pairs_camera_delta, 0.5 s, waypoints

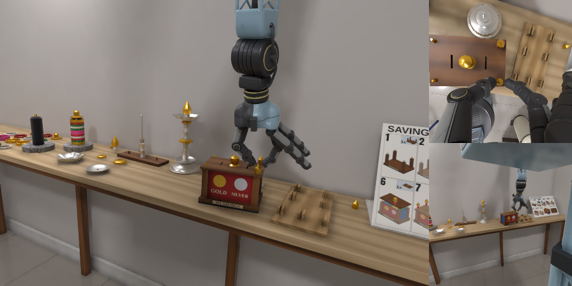R 122 45 739, 11 87 49, 96 4 -28, 15, tips 0 -20 176, 30 123 158, 0 18 178, -30 124 158. Base. Camera 363, 6 -97 -23

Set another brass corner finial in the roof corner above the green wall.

position x=+0 y=-8 z=-4 rotation rx=+0.1 ry=+0.0 rz=+0.1 grip=+9 thumb thumb_x=+0 thumb_y=-5 thumb_z=+0 index index_x=+0 index_y=+2 index_z=-2 middle middle_x=+0 middle_y=+5 middle_z=+0 ring ring_x=+0 ring_y=+1 ring_z=-1 | base forward=+0 left=+0 turn_left=+0.0
